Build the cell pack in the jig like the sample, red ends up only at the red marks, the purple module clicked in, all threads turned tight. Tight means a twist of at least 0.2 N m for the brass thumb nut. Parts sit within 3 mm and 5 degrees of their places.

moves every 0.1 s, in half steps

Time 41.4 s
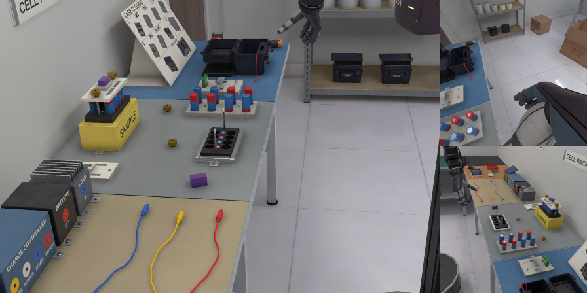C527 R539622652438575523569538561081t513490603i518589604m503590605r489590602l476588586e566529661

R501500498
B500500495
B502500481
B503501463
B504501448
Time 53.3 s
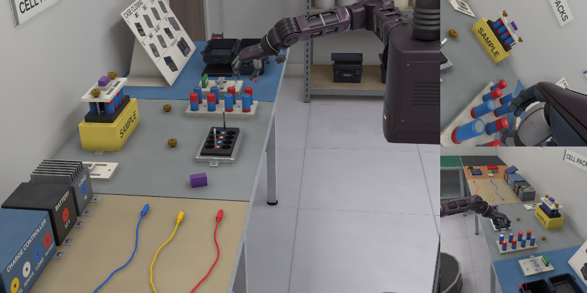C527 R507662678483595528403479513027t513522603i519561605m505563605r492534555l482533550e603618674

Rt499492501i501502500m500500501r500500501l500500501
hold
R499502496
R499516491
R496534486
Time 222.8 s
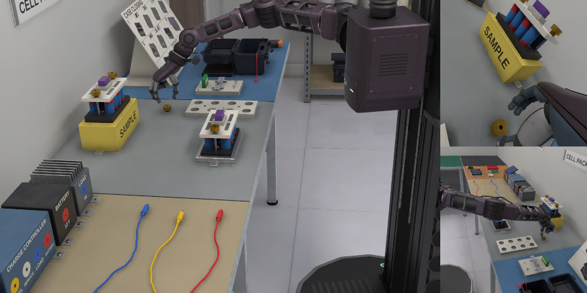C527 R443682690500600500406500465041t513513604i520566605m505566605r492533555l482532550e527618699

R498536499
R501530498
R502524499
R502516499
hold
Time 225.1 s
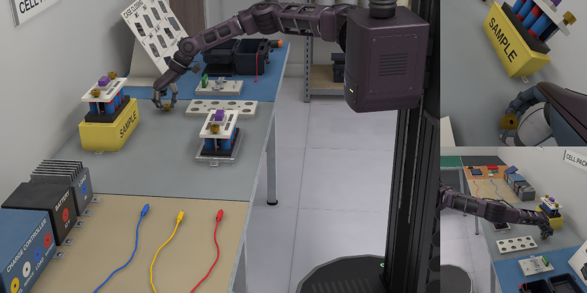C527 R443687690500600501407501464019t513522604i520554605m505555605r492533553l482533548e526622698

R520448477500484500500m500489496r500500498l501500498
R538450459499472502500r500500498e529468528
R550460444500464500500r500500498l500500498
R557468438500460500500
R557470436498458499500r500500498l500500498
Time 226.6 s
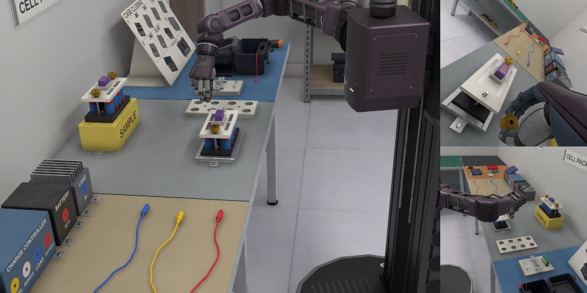C527 R479664649499600501476501403019t513522604i520554606m505555605r491535547l482535543e538611707

R555472435500460500500
R549484444498464499500
R538502457498474499500
R525514474501484498500
R510510486
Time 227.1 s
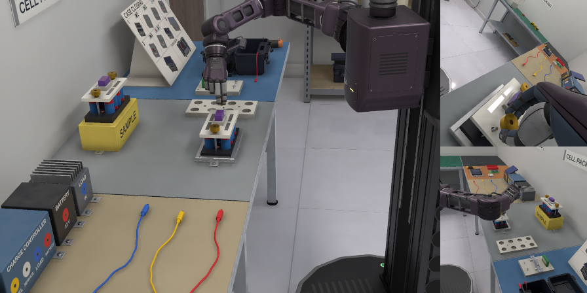C527 R488663638499600501498501400019t513522604i520554606m505555605r491535547l482535543e535611705

hold
R501500498
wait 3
R505504504499500498500
R510508509497500495500
R508508509
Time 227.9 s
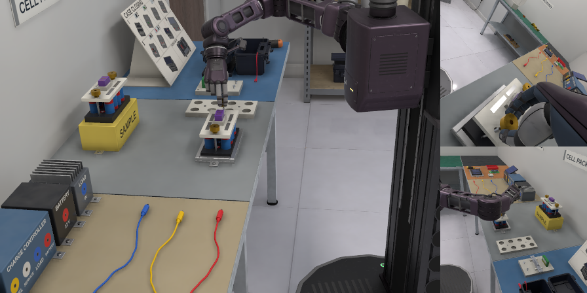C527 R489664639501600500499500400019t513522604i520554606m505555605r491535547l482535543e536612705

R503506503
R501506498
R501508498
R502510499
R502510499
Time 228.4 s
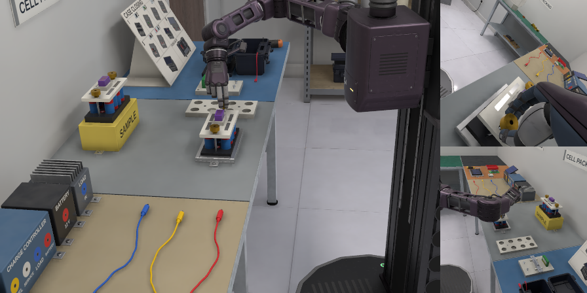C527 R490666640502600499499499400019t513522604i520554606m505555605r491535547l482535543e536613706

R502510499e502494501
R501508498e500496500
hold
hold
hold
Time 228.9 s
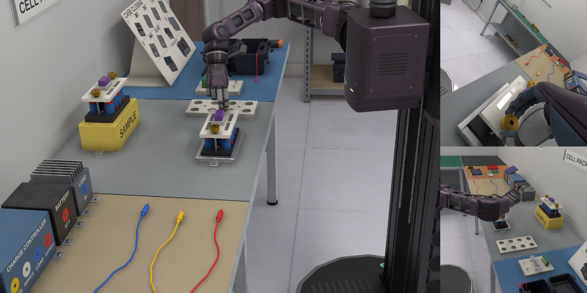C527 R489668640502600499499499400019t512522604i520553606m505554605r491535547l482535543e536612705

R502500499501512502500
R502500499501528504500t502522493i499489496r500501499
R502500501501556502500
R502500501502582501500
R504500499502596501500
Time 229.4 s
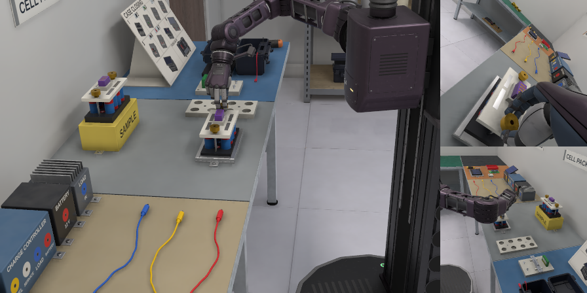C527 R489668640500600500466500406019t511523604i521553605m505555605r491536547l482535543e541612709

R504500499500598500500m500488495
R504500499500598500500
R502500499500602500500t507520494i497488496m499486494
R503500497499608502500
R503500497499614502500e440494463
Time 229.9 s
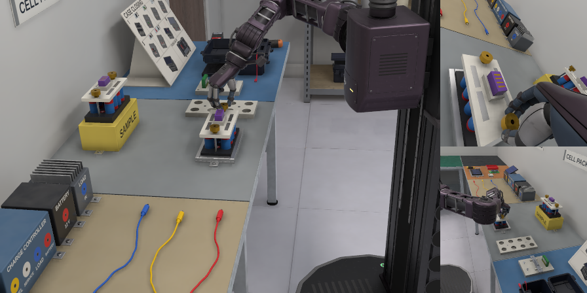C527 R490668640501600500407501463019t511524604i520554606m505556605r491536547l482535543e541612709

R503500497500616500500e418462439
R504500493501610498500e406410411
R506500495502600499500e414370386
R505498497502600499500e428364365
R504498499504610499500e440386354
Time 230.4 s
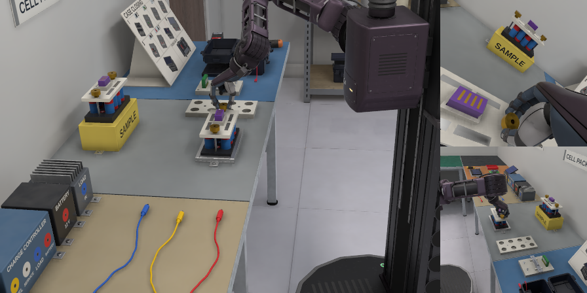C527 R489668640500600498413501549019t512524604i520554606m504556605r491536547l482535543e522591687

R504498499502616499500e455418359
R505498497502618499500t505519494i498486495e470436365
R505498497502620499500e482448380
R503498497502622501500e483480411
R504498495500600500500t501520493i497485495m501489495e486500450
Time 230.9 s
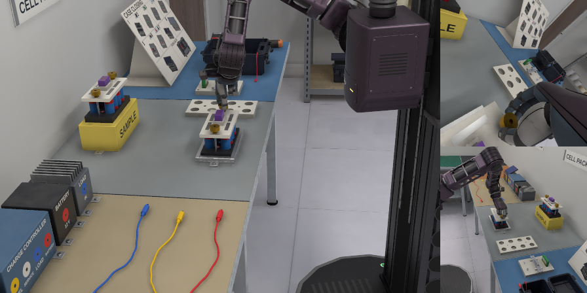C527 R489668640500600500492500600019t515523604i521554606m504554605r491536547l482535543e514577658

R504498495500558500500
hold
hold
hold
R501498496501498498500t500511497i499492498m500494498
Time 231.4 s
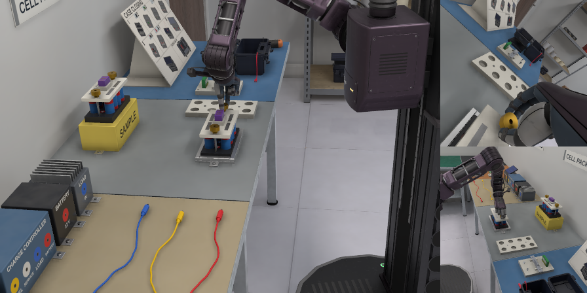C527 R489668640499600500518500598019t514523604i520554606m506554605r491536547l482535543e513578655

R501498498501488498500t500501500i500499500m500499500
R502498499500452500500t500498500i500502500m500502500
R502498499500414500500t500496500i499504500m500504500e517484528
R502498499500392500500t499494499i499509499m500507499r500500501l500500501
R502498499500386500500t498494500r500499503l500499503e524498566
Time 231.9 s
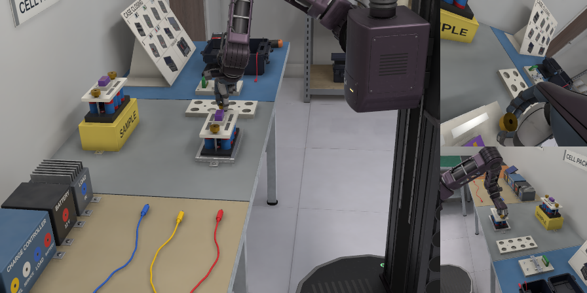C527 R489667640500600500462500592030t514517604i520561606m505560605r491536547l482535543e516575659

R502498499500386500500t498497500i500504500m500504500r500498506e527512590
R501500498500386500500t499500500r500499504l501498505e533530612
R501500498500388500500i500499500l500500503e544542624
R502500499499388502500r500500502l500500503e560556633
R502498499499386502500e576574636
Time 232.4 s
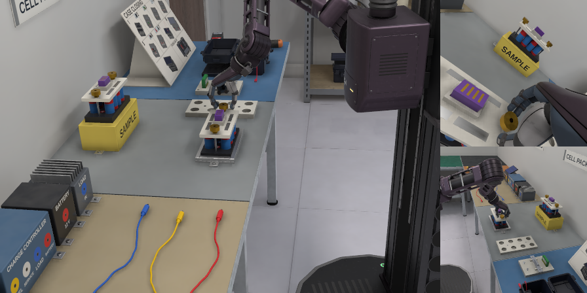C527 R490668640501600500402501521034t513516604i520562605m506563605r491534553l482534548e525582685

R500498500499388502500l501499502e586588629
R500500500500392500500r500500502l501500501e582588602
R499500502500398500500e568566571
R498500499500406500500l500500501
R496498499499416502500e522514517
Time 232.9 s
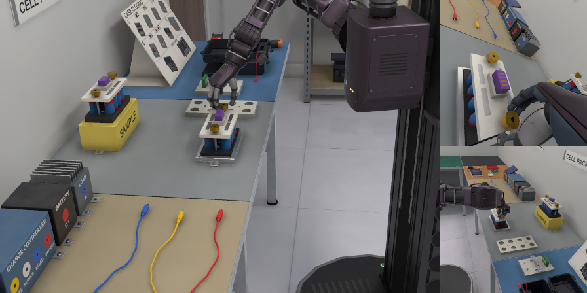C527 R490668640501600501421501439034t513516604i520562605m506563605r491534555l482533550e541598707

R496498499499420502500e509524511
R498500499500420500500e501542511
R500500500500416500500e489550503
R501500498500412500500e478546495
R501500498498402499500
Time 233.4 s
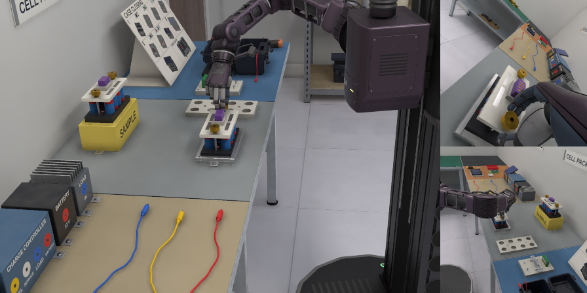C527 R489668641500600501478501403034t513516604i520562605m506563605r491534555l482533550e540607708

R501500496498392499500
R502498494498386499500e435506453
R501498496499388502500
R501498496499394502500e433488438
R501500496500404500500e439464431
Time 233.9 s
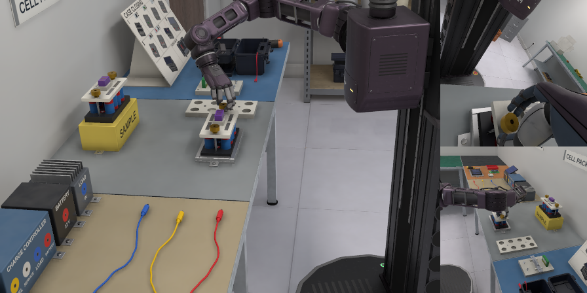C527 R489668640500600499563499423034t513516604i520562605m506563605r491534555l482533550e525609696

R501500498502428501500e454456440
R500498500502464501500
hold
hold
hold
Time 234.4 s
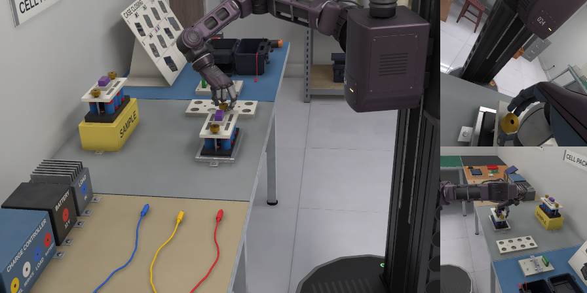C527 R489667641500600500580500440034t513516604i520562605m506563605r491534555l482533550e519603689

R502500494t500504500i500495500m500495500
R502500492500502500500
R502500494500504500500i500495500m500495500
R503498497500506500500t499503500i500495500m500495500
R502498499500514500500t499503500i500495500m500495500
